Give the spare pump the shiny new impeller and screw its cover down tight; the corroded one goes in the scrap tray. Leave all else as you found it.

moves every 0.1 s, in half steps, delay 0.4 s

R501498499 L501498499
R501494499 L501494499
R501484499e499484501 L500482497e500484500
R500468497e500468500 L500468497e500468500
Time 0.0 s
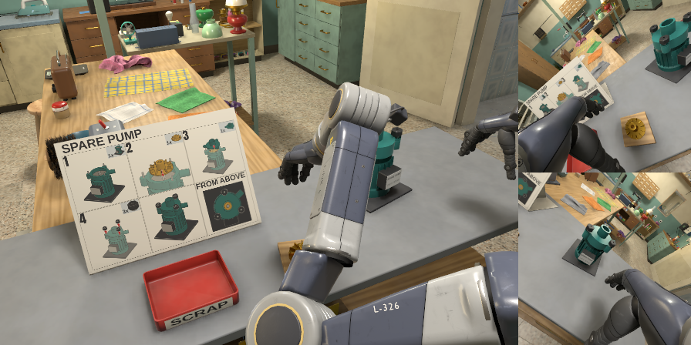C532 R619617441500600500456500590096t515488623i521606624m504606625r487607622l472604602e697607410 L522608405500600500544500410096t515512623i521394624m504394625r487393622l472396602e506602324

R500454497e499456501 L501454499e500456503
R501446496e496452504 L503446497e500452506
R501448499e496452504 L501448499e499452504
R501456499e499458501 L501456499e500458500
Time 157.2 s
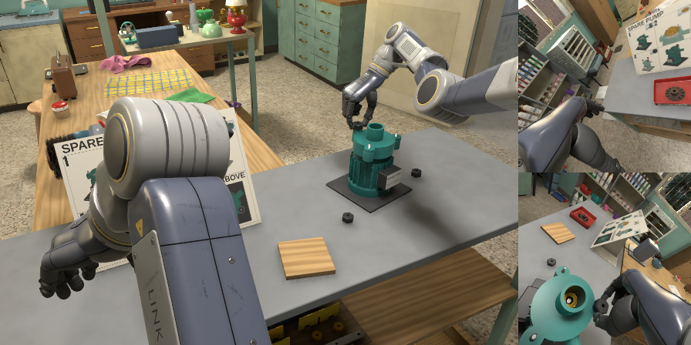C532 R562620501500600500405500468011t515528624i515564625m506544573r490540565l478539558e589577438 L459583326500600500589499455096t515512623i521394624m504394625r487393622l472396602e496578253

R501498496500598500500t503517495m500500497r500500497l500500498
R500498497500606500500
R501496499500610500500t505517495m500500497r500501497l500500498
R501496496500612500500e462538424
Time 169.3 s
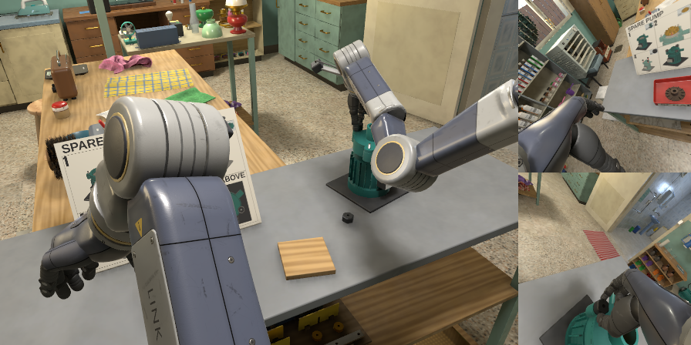C532 R562620501499600500557500582012t509528624i516566626m507545563r490543556l478542551e562595405 L459583326500600500589499455096t515512623i521394624m504394625r487393622l472396602e496578253

Rt503498501i499501500m500500506r500498506l501498505
R503488500500498500500t502500501m500500505r500499505l501499504
R504470498m499500505
R516460498500490500500t501500500
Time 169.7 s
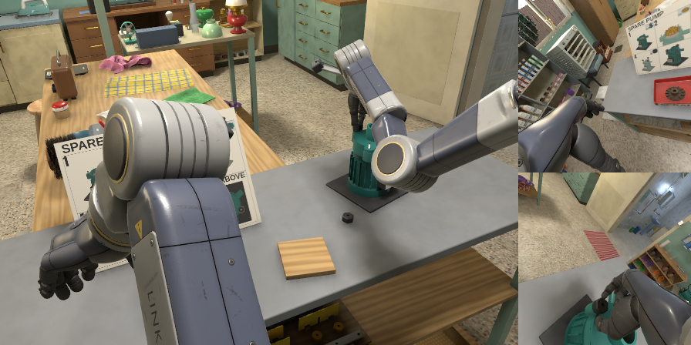C532 R562620500500600500557500582023t511521624i516574625m507544567r490542559l478540554e562595405 L459583326500600500589500455096t515512623i521394624m504394625r487393622l472396602e496578253

R535462498500478500500t501500500r500500502l500500501
R551474499500468500500l500500501
R554486499500466500500
R552496500500466500500
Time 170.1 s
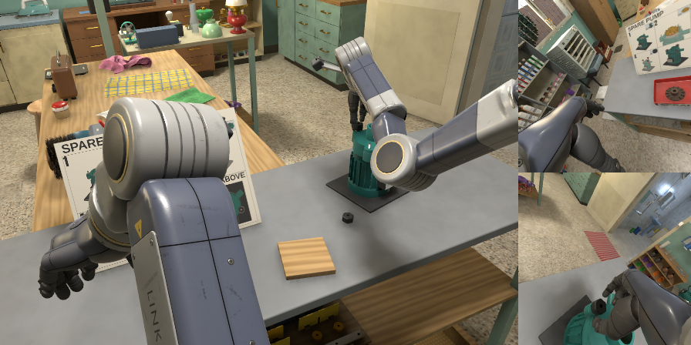C532 R562617500500600500556500583023t514520625i515574626m507544573r490541564l479539558e561594406 L459583326500600500589499455096t515512623i521394624m504394625r487393622l472396602e496578253

R552506500500464500500
R552516500500464500500
R551524499500466500500
R551534499500466500500
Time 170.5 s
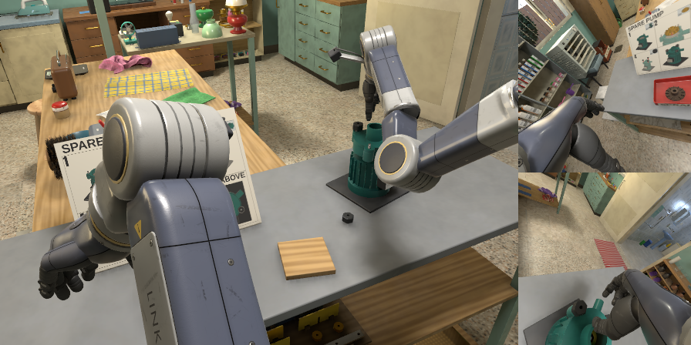C532 R573611500500600500535500594023t515520624i515574626m506544574r490541566l479539559e566597407 L459583326500600500589500455096t515512623i521394624m504394625r487393622l472396602e496578253

R552542500501466501500
R552554500501466501500
R552568497500464500500
R551578499500464500500
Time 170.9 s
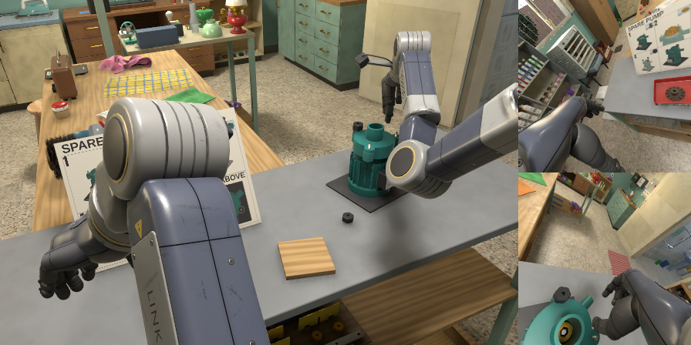C532 R584615501500600500509500600023t515520624i515574626m506544574r490541566l479539559e572601408 L459583326500600500589500455096t515512623i521394624m504394625r487393622l472396602e496578253

R551586499500466500500e535514501
R550588500501468499500e533510504
R548588499503468500500e536508509
R542578499501472501500
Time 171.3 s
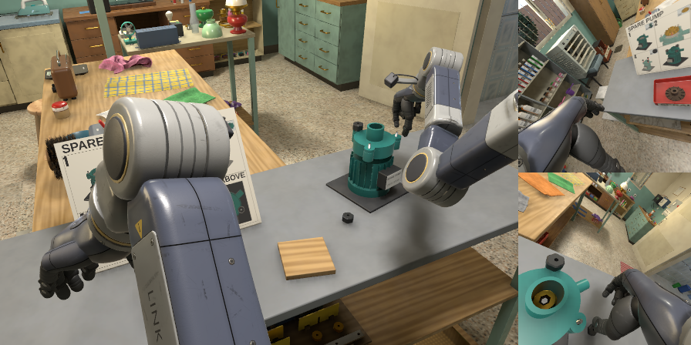C532 R595628501500600500482500598023t515520624i515574626m506544574r490541566l479539559e581606408 L459583326500600500589500455096t515512623i521394624m504394625r487393622l472396602e496578253

R532558498500478500500
R520534500501486499500
hold
hold
